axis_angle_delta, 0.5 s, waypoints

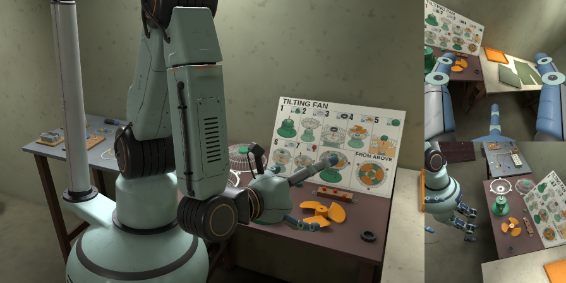R 100 -330 359, 96 -18 -22, -19 -98 -2, 142, tips 0 -82 147, 71 41 147, -71 41 147. Base. Camera -505 -633 797, 66 60 -45, 65 -76 -5

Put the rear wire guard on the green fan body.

position: 0.0 0.0 -12.0; rotation: -0.26 0.97 0.03 0.2
base: 0.0 0.0 0.0
